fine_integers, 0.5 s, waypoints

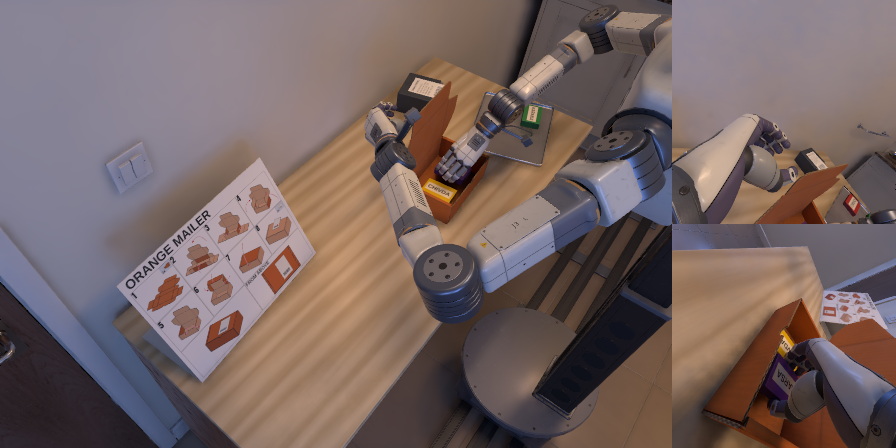R 449 -39 42, 37 2 -93, -8 100 -1, 51, tips 15 14 124, 21 80 125, 4 80 125, -13 80 122, -28 90 109. L 544 146 311, 5 -92 -39, -99 1 -13, 29, tips 15 -25 125, 21 -69 125, 4 -69 125, -13 -70 122, -27 -72 109. Base. Camera 52 971 1103, 40 -48 -78, -77 -64 0
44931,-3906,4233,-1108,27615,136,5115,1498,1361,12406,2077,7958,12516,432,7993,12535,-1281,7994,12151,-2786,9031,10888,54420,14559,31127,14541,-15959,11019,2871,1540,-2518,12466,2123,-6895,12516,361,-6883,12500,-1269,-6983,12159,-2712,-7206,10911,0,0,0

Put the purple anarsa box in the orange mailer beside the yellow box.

44923,-3887,1828,-1121,27588,152,3598,1514,2498,12308,2058,7372,12529,434,7627,12449,-1277,7936,12144,-2786,9043,10898,54396,14562,31165,14539,-15961,11023,2908,1550,-2491,12471,2122,-6913,12519,408,-6812,12515,-1271,-6978,12162,-2714,-7197,10905,-1,9,-3
